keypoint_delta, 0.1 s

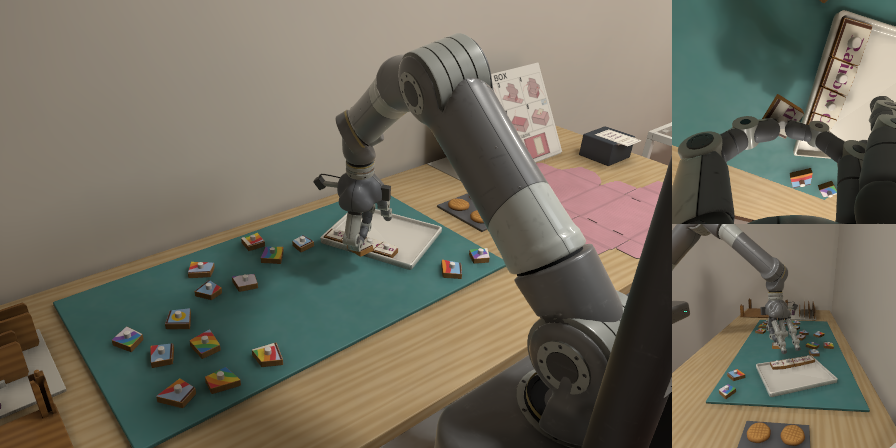R 58 719 1152, 3 100 9, 35 -9 93, 5, tips 0 -17 158, 30 107 171, 0 11 160, -30 109 169. Base. Camera 806, 0 51 86, 100 0 0

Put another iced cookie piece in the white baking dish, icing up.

R559501517500500501489502495t500505497i500497502m500493496r500497502
